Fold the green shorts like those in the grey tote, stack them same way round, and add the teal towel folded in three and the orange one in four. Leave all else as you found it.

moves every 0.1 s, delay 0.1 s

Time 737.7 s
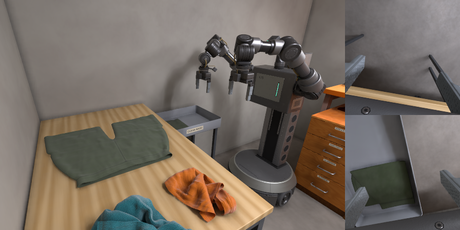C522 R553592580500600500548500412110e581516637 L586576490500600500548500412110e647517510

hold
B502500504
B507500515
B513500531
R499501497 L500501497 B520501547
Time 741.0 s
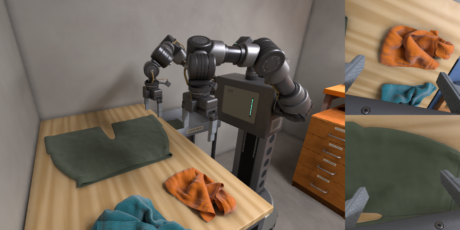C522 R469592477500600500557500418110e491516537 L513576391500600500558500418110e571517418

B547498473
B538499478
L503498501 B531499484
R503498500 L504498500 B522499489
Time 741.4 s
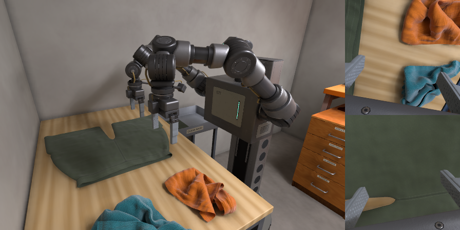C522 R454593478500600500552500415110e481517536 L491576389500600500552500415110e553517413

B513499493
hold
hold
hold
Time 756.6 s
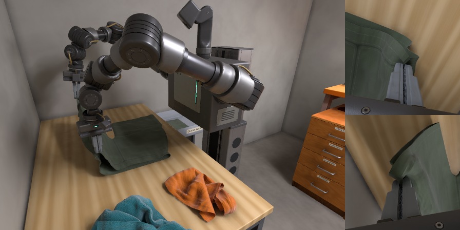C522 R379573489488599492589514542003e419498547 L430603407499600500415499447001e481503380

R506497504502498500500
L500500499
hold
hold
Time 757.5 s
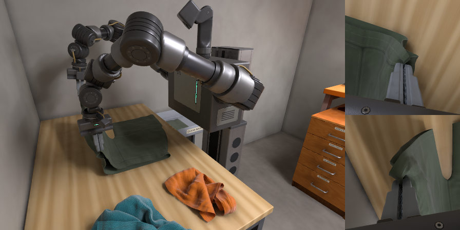C522 R381573490488599493589514544003e419497547 L430602407500600501414501448001e481503380

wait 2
B499500500
B492500500
B480500500
B465500500
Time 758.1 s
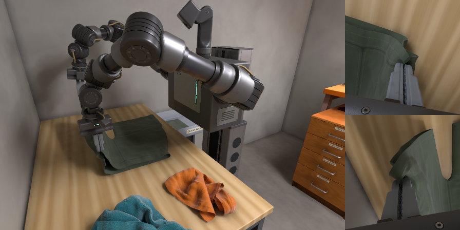C522 R382573490488599494589513544003e423497549 L432603408501600501414501448001e484503382

B453500500
B444500500
B439500500
B439500500
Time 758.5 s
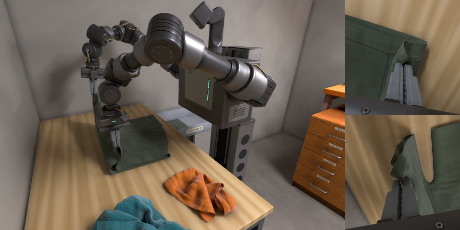C522 R401572501488599493589514544003e442497560 L450602418500600501414501448001e504503393

B443500500
B450500500
B461500500
B475500500
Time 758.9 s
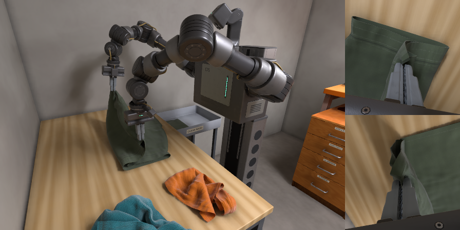C522 R421572512488599493589514544003e461497570 L471602430500600500414500448001e522503404

B489500500
hold
hold
hold
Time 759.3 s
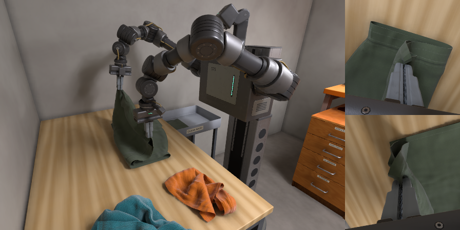C522 R424573514488599493589514544003e463497572 L474602432500600500414500448001e525503405

hold
hold
hold
hold
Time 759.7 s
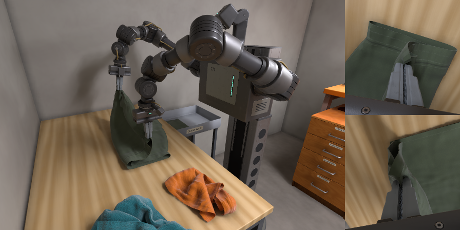C522 R425572514488599493589514544003e463497572 L474602432500600500414500448001e525503405

hold
hold
hold
hold
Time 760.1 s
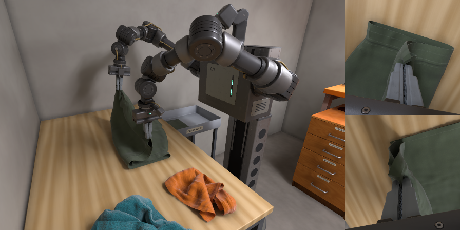C522 R424573514488599493589514544003e463497572 L474602432500600501414501448001e525503405

hold
hold
hold
hold
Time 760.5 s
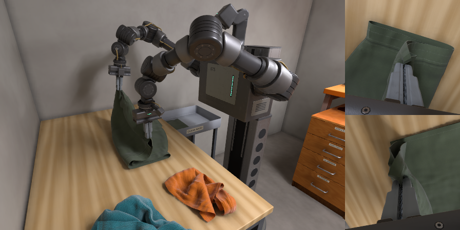C522 R424573514488599493589514544003e463497572 L474602432500600501414501448001e525503405

hold
hold
hold
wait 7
R510505506500496500500 L503503501500504501500
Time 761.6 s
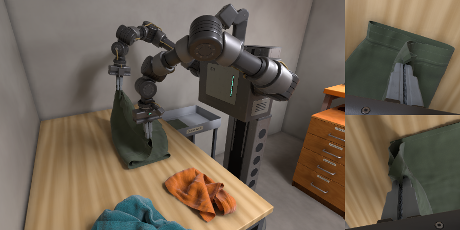C522 R424573514488599493589514544003e463497572 L474602432500600501414501448001e525503405

R520511512500491500500 L505506502499509502500
R526514515500488500500 L506508503499512503500
R526515516500488500500 L506507503498512503500
R525517515500488499500 L505508502499511503500
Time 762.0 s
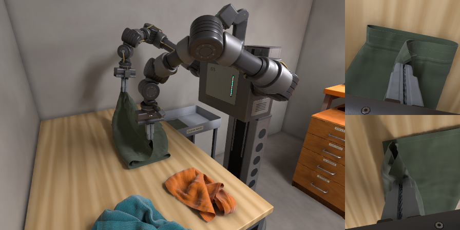C522 R432577518488599492583514554003e464500578 L476605433497600500409497459001e525503404

R524519514500488499500 L505509501499511503500
R522519513500488500500 L505509502499511503500
R522520513500488500500e504510518 L506508502499511503500
R522521513500488500500 L505508502499512503500
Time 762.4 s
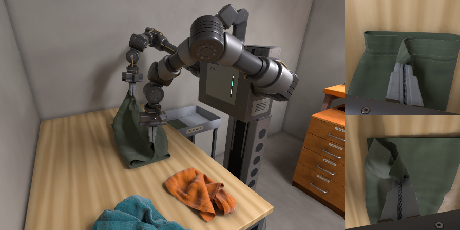C522 R442586524491599489572514568003e466506589 L478609434492600499403492475001e525503403

R521522513499489501500 L505509502499512503500
R520525512499489502500 L505510502499511503500
R520527512498489502500 L505510502499511503500e500509490
R519528512498488501500 L504509502500511503500
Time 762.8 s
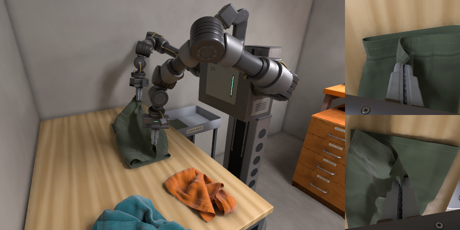C522 R450595529490599486560517578003e467513597 L480612435488599500401488491001e525505401

R518528511498488501500 L504509501500511503500
R516526509499489502500 L504509501499511504500
R514525508499489502500e501526514 L505509502499511503500
R512524507498490501500e503525513 L504508502500510503500
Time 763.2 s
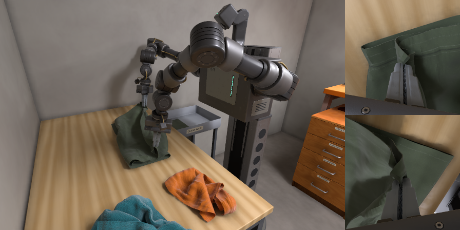C522 R457606533491598482547520586003e468523603 L482616435483599502402483506001e525508399

R510522507498492501500 L503508501500508503500
R509520506498493501500 L503508501500507503500
R509520505499493501500e503522510 L504507501500507503500
R508519505499493501500e504519510 L503507501501507503500
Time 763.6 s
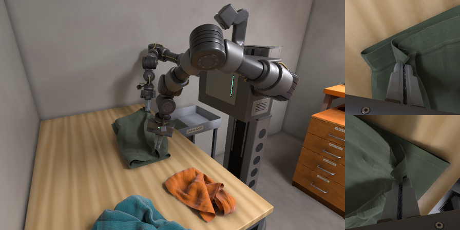C522 R461615535492597479537523590003e470531608 L483619436480598504404479517001e525509397

R506519504499494501500e504516508 L503508501501507503500e500511490
R504518503498494501500e505515508 L503507501500507503500e500513489
R503515502498494501500e505515507 L502506501500506503500e500512490
R502510502499495501500e504511505 L501504500500504502500e500508494
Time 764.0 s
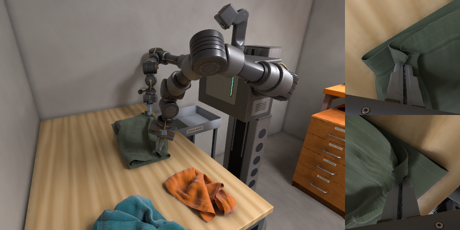C522 R463622536493597476529525592003e472538611 L484622437476597507406475525001e525514393

hold
L501500500
R500499500
hold
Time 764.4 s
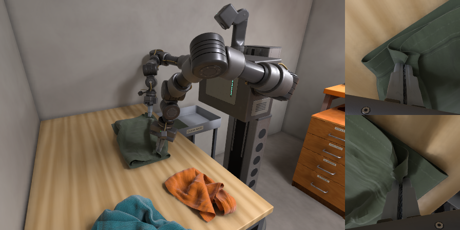C522 R463623537493597475527526593003e472539612 L484622437476597507407475527001e525514392

hold
L501500500498500505500
L502499500496499510500
L503499501494499513500
R501499501 L502498501494499513500
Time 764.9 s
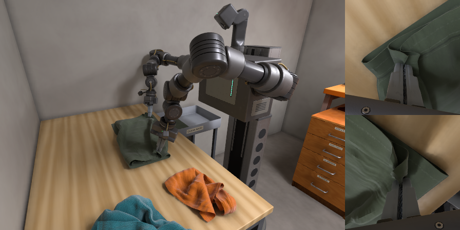C522 R463623537493597475527526593003e472539612 L484622437467594504409468527001e525514393

L502499501493499513500
L503499500493499513500
R501500501500500499500 L504499500494499513500e490505520
R501500502500500499510 L504498500495499512510e490510517
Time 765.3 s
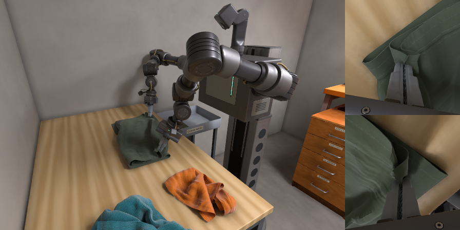C522 R463623537493597475527526593003e472539612 L485622437453588496415456529001e522514399

R502499503502500500508 L504498500496499508500e492508512
R501499504503500500520 L505498500498499503522
R502500505504500499500 L505497499
R502500507504500499517 L507497499500500500519
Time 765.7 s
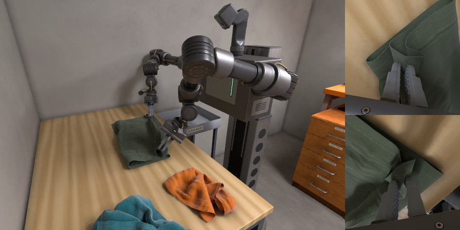C522 R464623538493597477527524593018e472539612 L487621437443582491420448530016e519516403

R503500509504500499500 L508496499
R504499510505500499500 L510495499500500499503
R506499514508500498503 L515494499500500496500
R507498516510500497505 L520493499501500494500
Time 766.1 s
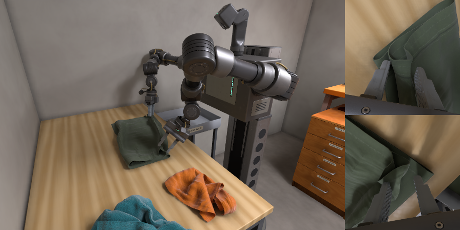C522 R465623542495599484528517595038e471537610 L491619437444582491420448531038e520513404

R507496517512500497500 L524490499502500492500
R507493515512500497500 L524487497502500491500
R504488508508502498500 L521484495502498490500
R500482501503503499500 L517480493503497490503
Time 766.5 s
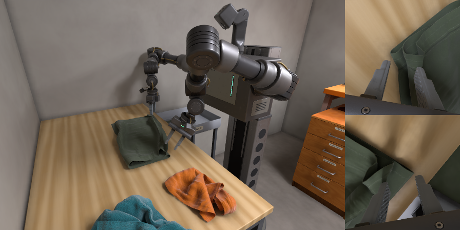C522 R468621548500600499528501596040e467534606 L500615436453588493415457529038e525506400

R495473496500504499500e501482497 L514475492503496489500e526471480
R492464492500504500500e502472495 L513470491503497489500e530469479
R489455487500504500500e502462489 L512465490503496489500e534468480
R488454485501504500500e503461487 L511464489504496490500e534472480
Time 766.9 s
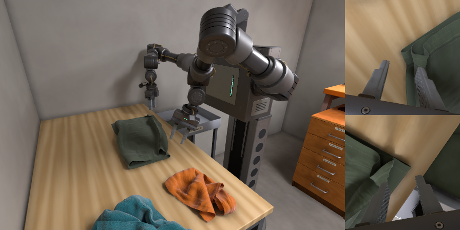C522 R466609546500600500533500594040e468524604 L505604433467594494408469524041e536495392

R492468489e501474490 L507475493
R497487495e500489496
Re500498499 L500500501500500499500
hold
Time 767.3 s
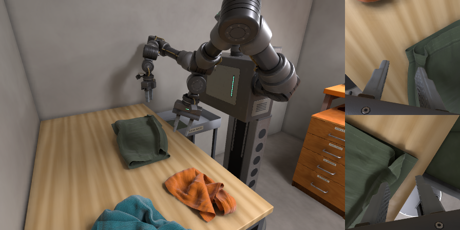C522 R463598542500600500536499593040e469517601 L508596430474596496405475520041e542490389

hold
hold
hold
R496500493500495500508 L489500505499507498507
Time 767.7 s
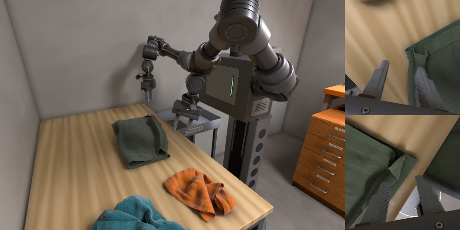C522 R463599543500600500536499593040e469517601 L508596430474597496405475520041e542490389

R492501486499489500517 L478501510499513495516
R490502481499485500500 L472503512499516493500
R491502479500485500523 L472504511499517494524
R492502479500485500500 L473504510499517494500
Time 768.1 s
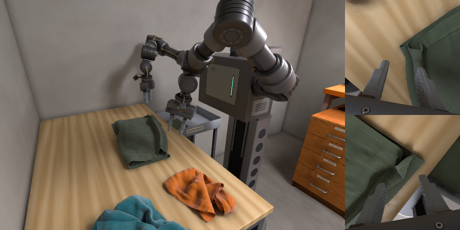C522 R460599537500600500522500598063e465515594 L499597434480598499408482536042e537494392

R492503478500485500508 L474504510499517494524
R491504478500486500500 L474506509499516494500
R490505477500486500509e490493476 L473507509499516494508
R490505477499486500500 L473508507499516494500
